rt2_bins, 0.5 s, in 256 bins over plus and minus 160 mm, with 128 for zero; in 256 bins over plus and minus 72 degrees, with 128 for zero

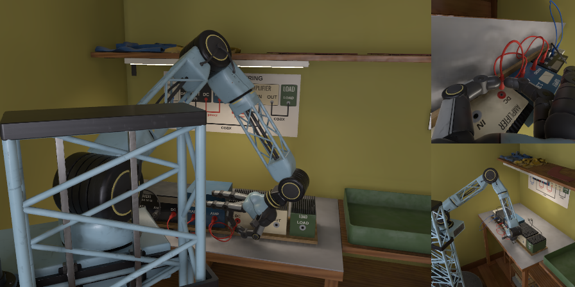R 361 -469 49, 60 41 -69, 43 56 71, 5, tips 0 -17 159, 30 121 160, 0 11 161, -30 126 155. Base. Camera -719 98 636, 88 -40 -24, -41 -91 1

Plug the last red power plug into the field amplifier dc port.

0 129 121 133 129 130 131 255 128 128 128 128 128 128 128 128 128 128 128 128 128 128 128
